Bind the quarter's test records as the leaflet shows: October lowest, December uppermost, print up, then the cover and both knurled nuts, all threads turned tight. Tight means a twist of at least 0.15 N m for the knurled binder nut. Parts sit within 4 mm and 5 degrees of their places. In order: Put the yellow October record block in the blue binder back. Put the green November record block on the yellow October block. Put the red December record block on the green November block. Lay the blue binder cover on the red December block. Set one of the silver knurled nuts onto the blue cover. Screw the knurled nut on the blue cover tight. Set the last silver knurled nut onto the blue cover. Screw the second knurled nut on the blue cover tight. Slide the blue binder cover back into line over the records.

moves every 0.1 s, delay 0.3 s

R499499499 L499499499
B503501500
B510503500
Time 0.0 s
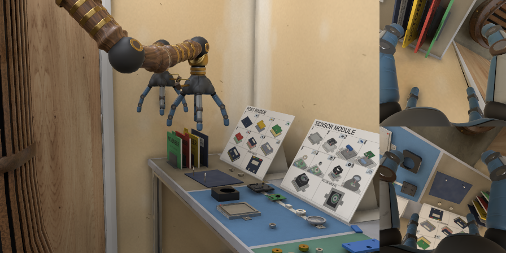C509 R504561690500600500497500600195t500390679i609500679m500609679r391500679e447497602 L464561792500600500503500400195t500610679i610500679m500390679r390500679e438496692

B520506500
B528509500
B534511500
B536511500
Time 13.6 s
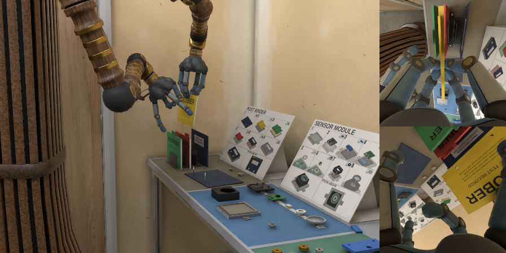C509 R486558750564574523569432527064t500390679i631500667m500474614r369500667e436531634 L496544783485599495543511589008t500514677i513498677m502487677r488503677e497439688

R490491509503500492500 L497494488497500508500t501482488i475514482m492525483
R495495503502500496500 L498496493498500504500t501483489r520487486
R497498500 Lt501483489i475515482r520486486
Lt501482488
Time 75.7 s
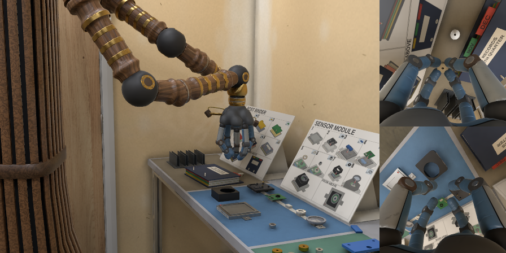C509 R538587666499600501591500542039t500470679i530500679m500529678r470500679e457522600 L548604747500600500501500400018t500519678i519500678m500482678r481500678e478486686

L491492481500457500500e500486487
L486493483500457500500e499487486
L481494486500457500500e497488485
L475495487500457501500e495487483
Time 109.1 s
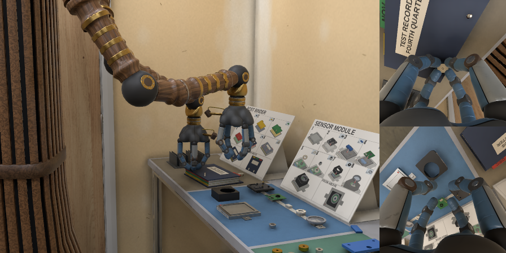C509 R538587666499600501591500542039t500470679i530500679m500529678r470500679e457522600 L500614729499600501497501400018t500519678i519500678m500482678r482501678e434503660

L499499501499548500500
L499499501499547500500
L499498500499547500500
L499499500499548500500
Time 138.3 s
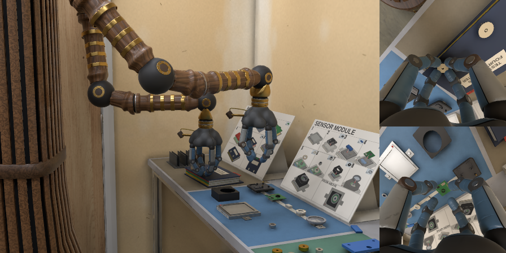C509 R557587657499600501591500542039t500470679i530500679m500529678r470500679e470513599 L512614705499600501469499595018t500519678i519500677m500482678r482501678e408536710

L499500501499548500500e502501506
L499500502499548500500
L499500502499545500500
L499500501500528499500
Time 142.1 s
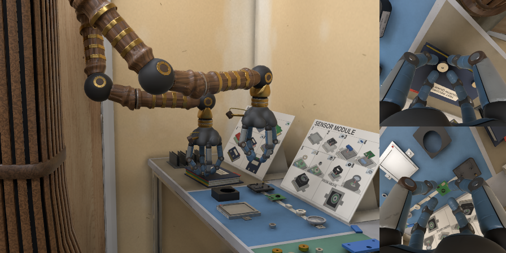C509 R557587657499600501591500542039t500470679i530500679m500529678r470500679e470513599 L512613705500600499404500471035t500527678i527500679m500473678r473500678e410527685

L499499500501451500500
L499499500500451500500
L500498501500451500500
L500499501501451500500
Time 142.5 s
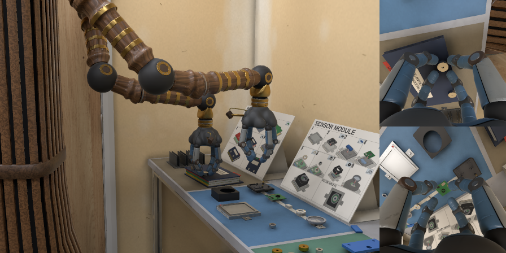C509 R557587657499600501591500542039t500470679i530500679m500529678r470500679e470513599 L512613705500600499441499419035t500527678i527500679m500473678r473500678e416517670

L499499501501451500500
L499499501501451500500
L499499501501451500500
L499499500501451500500
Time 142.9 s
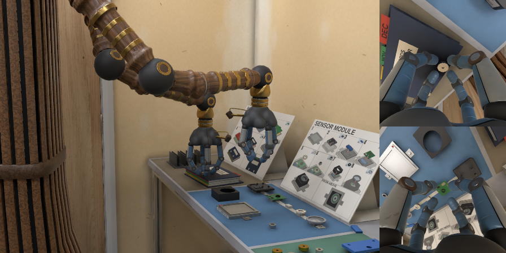C509 R557587657499600501591500542039t500470679i530500679m500529678r470500679e470513599 L512613705500600499522499402035t500527678i527500679m500473678r473500678e425506659

L499499501501451500500
L500500501501451500500
L499501501500451500500
L499502500500452500500
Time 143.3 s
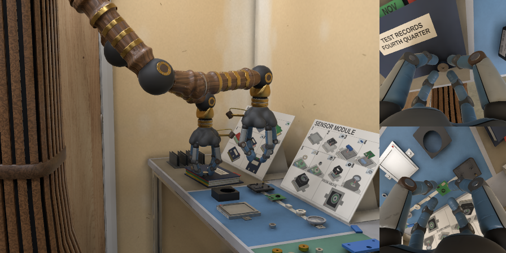C509 R557587657499600501591500542039t500470679i530500679m500529678r470500679e470513599 L512613705500600500583500444035t500527678i527500679m500473678r473500678e435494653

L499501501500455500500
L499500501501472500500
L499499501501490500500
hold
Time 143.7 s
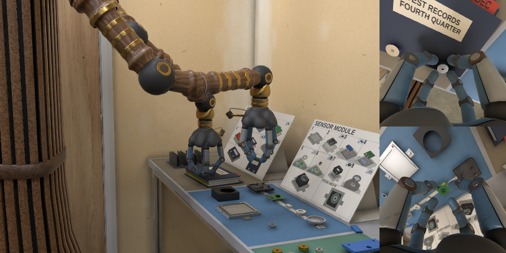C509 R557587657499600501591500542039t500470679i530500679m500529678r470500679e470513599 L512614705500600500599500514035t500527678i527500679m500473678r473500678e446483651

hold
L499500501500501500500t500498500i497499500m500502500r502500500
L498500500500502500500t500492500i491499500m500508500r508500500
Lt500496500i498500499m500503500r502500500
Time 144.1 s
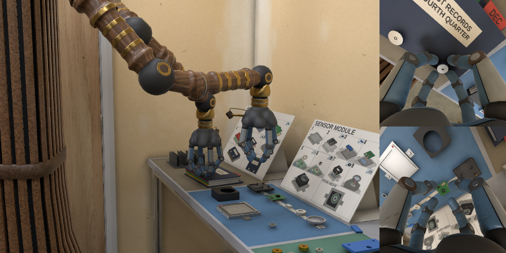C509 R557587657499600501591500542039t500470679i530500679m500529678r470500679e470513599 L512614705500600501595499530035t500527678i527501679m500473678r473500678e449479650

L499499501499501500500t500496498i493500496m500506497r506500497
L499499501499505500500t500492496i487500494m500512494r512500494
L499499501500513500500t500489494i482500491m500517491r518500491
L498499501500528500500m500515493
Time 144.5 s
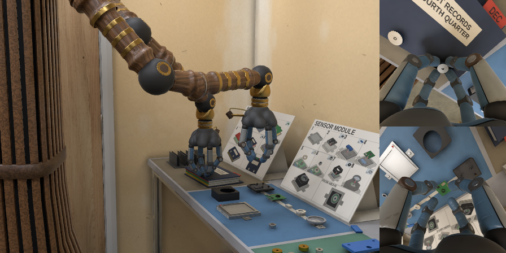C509 R557587657499600501591500542039t500470679i530500679m500529678r470500679e470513599 L512614705500600501596500529025t500522678i522500678m500477678r478500679e449479650

L498499501500541500500
L499499501500547500500
L499499501500548500500
L499499501499548500500
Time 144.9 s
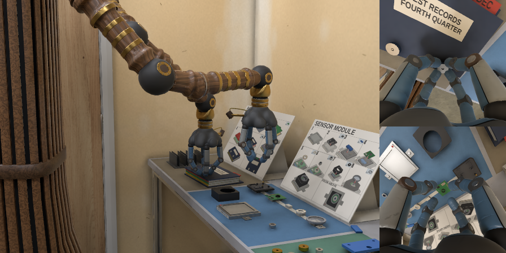C509 R557587657499600501591500542039t500470679i530500679m500529678r470500679e470513599 L512614705500600500600500507018t500519677i519500677m500481676r481500677e446483650

L499500501499548500500
L499499501499548499500
L498499501499547499500
L498500501500547500500
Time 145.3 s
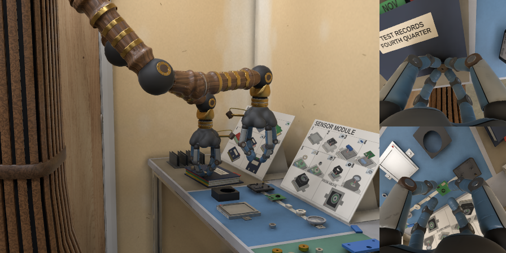C509 R557587657499600501591500542039t500470679i530500679m500529678r470500679e470513599 L512614705500600501573501432018t500519677i519500677m500481677r481500677e436494653

L499499501500548500500
L499499501499548500500
L499499501499548500500
L499499501499548500500
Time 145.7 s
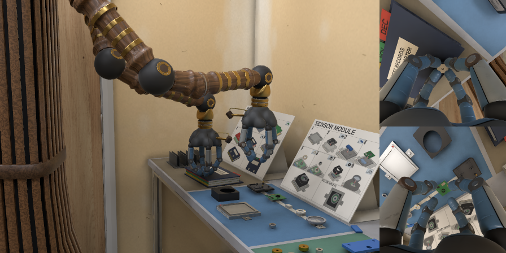C509 R557587657499600501591500542039t500470679i530500679m500529678r470500679e470513599 L512614705500600501510501400018t500519677i519500677m500481677r481500677e425505659

L499499501499547500500
L499499501499547500500
L499499501499548500500
L498499501499548500500
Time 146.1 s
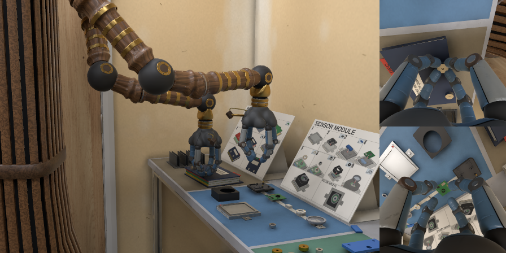C509 R557587657499600501591500542039t500470679i530500679m500529678r470500679e470513599 L512614705500600500441500419018t500519677i519500677m500481677r481500677e417516669

L498499501499547500500e494518534
L499499501499547500500
L499499501499548500500
L499499501499548500500e499513537
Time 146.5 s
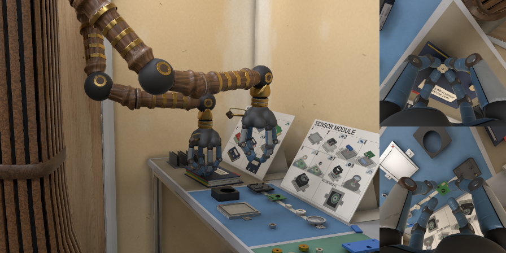C509 R557587657499600501591500542039t500470679i530500679m500529678r470500679e470513599 L512614705500600500402500479018t500519677i519500677m500481677r481500677e410527684

L499499501499548500500
L499499501499547500500e502508531
L499499501499547500500
L499499501499548500500e504504521
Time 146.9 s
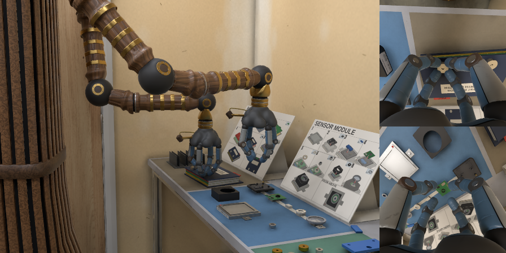C509 R557587657499600501591500542039t500470679i530500679m500529678r470500679e470513599 L512614705500600500409499541018t500519677i519500677m500482677r481500677e408533700

L499499501500548500500
L499499501500547499500e503502510
L499499501499547499500
L499499501499548500500
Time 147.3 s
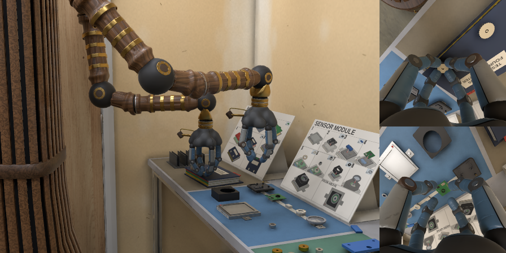C509 R557587657499600501591500542039t500470679i530500679m500529678r470500679e470513599 L512614705499600500468499595018t500519677i519500677m500482677r481500677e408537713

L499499501500548500500t500492496i484500491
L499499501500547500500
L499499501500548500500e502499499
L499499501500548500500
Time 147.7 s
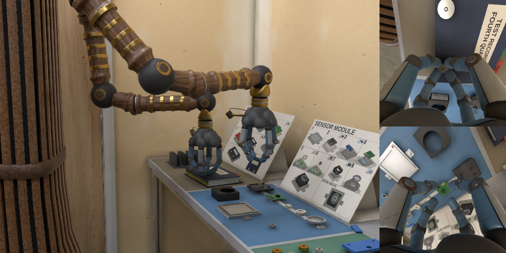C509 R557587657499600501591500542039t500470679i530500679m500529678r470500679e470513599 L512614705499600500531500595018t500519677i519500677m500482677r481500677e408538719

L499499501500544499500
L499499501499527499500
L499499501500510500500
hold
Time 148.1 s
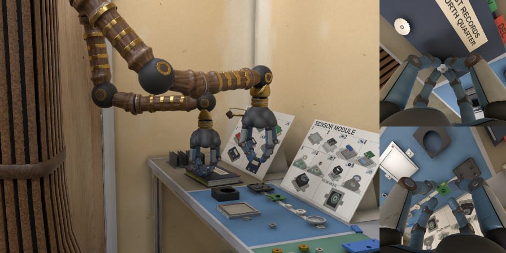C509 R557587657499600501591500542039t500470679i530500679m500529678r470500679e470513599 L512614705499600501590500543018t500519677i519500677m500482677r481500677e409538721

hold
L499499501500498500500t500494497i488500493m501510494r511500494
L499498501t500498499i496500498m500504498r504500498
L499497501500496499500t500501500i501500500m500499500r499500500
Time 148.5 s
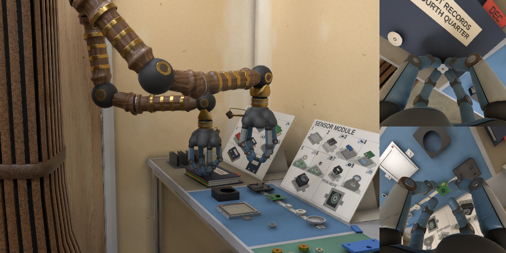C509 R557587657499600501591500542039t500470679i530500679m500529678r470500679e470513599 L512614705500600501596500527018t500519677i518500677m500482677r481500677e409538722

L499496500500491499500t500501500i501500500m500499500r499500500
L499496500500476500500t500502500i502500500m500499500r499500500
L500496500499460500500t500503500i502500500m500498500r498500500e503498487
L499497500500453500500i503500500e502498486
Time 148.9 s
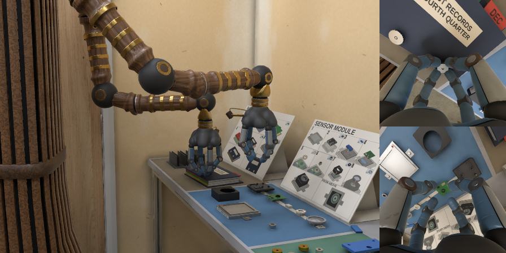C509 R557587657499600501591500542039t500470679i530500679m500529678r470500679e470513599 L512614705500600501595500532021t500520677i520500677m500480678r479500678e408538723

L498499499500452500500m499498499r498501499
L499500500500451500500t500501500i503500500r498501500
L499500500500452500500t500502501i503500501m500497501r497500501e502498485
L498499500500452500500t500503501i503500501m500497501r497500501
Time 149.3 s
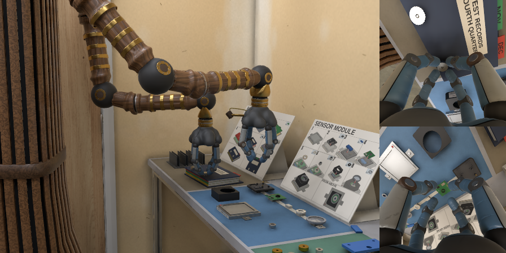C509 R557587657499600501591500542039t500470679i530500679m500529678r470500679e470513599 L512612705500600500561500579026t500523677i522500677m500478678r477500678e408538721

L498499500500452500500t500503501i503500501m500497501r497500501e501497482
L498499501500452500500t500502501m500498501
L498499499500452500500e502495474
L498499500500452500500
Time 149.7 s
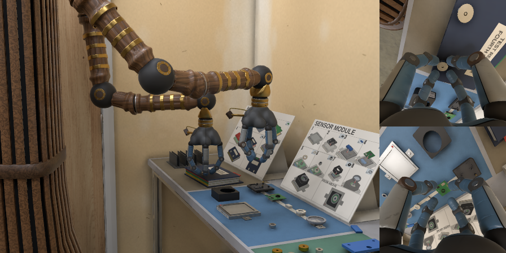C509 R557587657499600501591500542039t500470679i530500679m500529678r470500679e470513599 L512613705500600500491500600031t500526678i525500678m500475678r475500678e408537718

L498500500500452501500e503492465
L499500501501452501500
L499499499501452500500e506486459
L499498500501452500500
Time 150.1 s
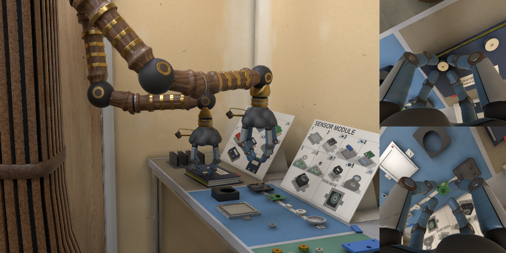C509 R557587657499600501591500542039t500470679i530500679m500529678r470500679e470513599 L512613705500600499427501568034t500527679i527500678m500473679r473500678e407536710

L498499500501452500500
L499499501501452500500
L499499501501452500500e513479461
L499499501501452500500
